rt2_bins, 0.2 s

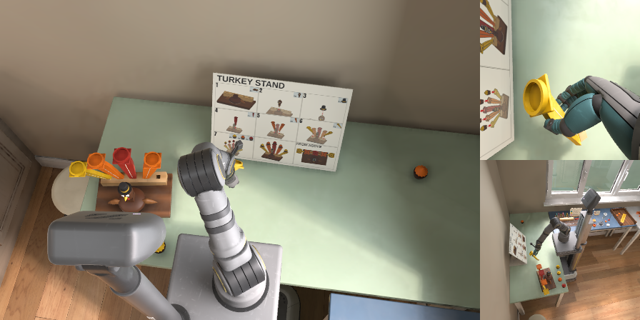R 424 99 70, 59 39 -71, -50 -52 -70, 23, tips 13 21 105, 17 57 106, 3 56 105. Base. Camera -199 -60 1474, 43 8 -90, 13 -99 -2

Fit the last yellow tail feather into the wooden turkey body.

0 129 148 131 134 99 123 231 128 128 128 128 128 128 128 128 128 128 128 128
